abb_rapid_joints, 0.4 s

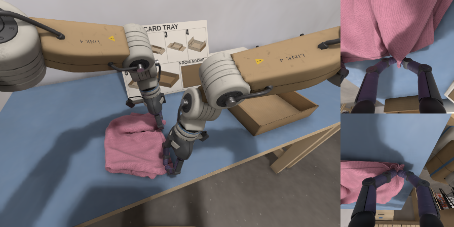R joints 112 5 -110 103 -47 17 -7, 322 11 814, -12 32 -94, -94 -35 0, 0, tips 0 -9 143, 0 7 142. L joints 113 -6 -122 64 -56 33 -5, 479 33 826, 3 -17 -99, 99 13 0, 0, tips 0 9 144, 0 -6 143. Torso joints 373. Base. Head 0 45. Camera 118 0 1244, 70 0 -71, 0 -100 0
T_ROB_R: MoveAbsJ [112.1,4.7,-110.3,103.2,-47.4,16.9,-7.1], vmax, fine, tool0;
T_ROB_R: g_MoveTo 0.1;
T_ROB_R: Set_thumb [0.0,-9.2,142.9];
T_ROB_R: Set_index [0.0,7.5,142.3];
T_ROB_L: MoveAbsJ [113.4,-5.7,-121.6,64.4,-55.8,32.8,-5.2], vmax, fine, tool0;
T_ROB_L: g_MoveTo 0.0;
T_ROB_L: Set_thumb [0.0,9.4,143.7];
T_ROB_L: Set_index [0.0,-6.1,142.7];
Set_torso [373.4];
Set_base [0.0,0.0,0.0];
Set_head [0.1,45.0];

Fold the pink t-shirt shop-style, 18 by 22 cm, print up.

T_ROB_R: MoveAbsJ [111.7,4.2,-110.7,101.9,-47.4,17.2,-7.8], vmax, fine, tool0;
T_ROB_R: g_MoveTo 0.0;
T_ROB_R: Set_thumb [0.0,13.0,131.3];
T_ROB_R: Set_index [0.0,-23.4,123.7];
T_ROB_L: MoveAbsJ [113.4,-5.8,-121.6,64.2,-55.7,32.9,-5.3], vmax, fine, tool0;
T_ROB_L: Set_thumb [0.0,-16.5,128.0];
T_ROB_L: Set_index [0.0,27.9,118.9];
